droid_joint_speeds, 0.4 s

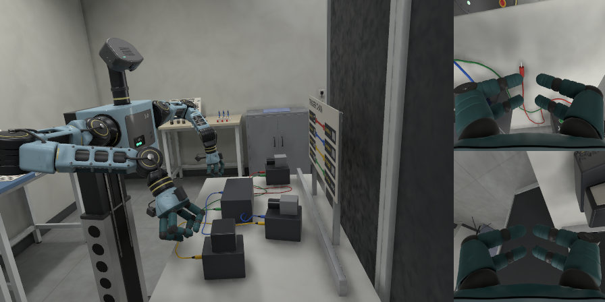R joints 33 98 -45 126 55 -61 -31, 460 -434 1043, 52 -25 -82, 30 95 -10, 8, tips 19 -12 109, 19 12 109, -19 12 109, -19 -12 109. L joints 47 87 -75 140 58 -71 -32, 320 291 930, 15 4 -99, 1 100 4, 16, tips 19 16 109, 19 -16 109, -19 -16 109, -19 16 109. Torso joints 778. Base. Camera 728 -1037 1434, -25 93 -26, 97 24 -8

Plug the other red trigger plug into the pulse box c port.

[0.00, 0.01, 0.00, 0.01, 0.00, 0.01, 0.00, 0.93, 0.000, 0.000, 0.000, 0.000, 0.000, 0.000, 0.000, 0.000, 0.000, 0.000, 0.000, 0.000, -0.07, -0.42, -0.05, -0.45, 0.19, -0.12, -0.12, 0.86, 0.000, 0.000, 0.000, 0.000, 0.000, 0.000, 0.000, 0.000, 0.000, 0.000, 0.000, 0.000, 0.000, 0.000, 0.000, 0.000]
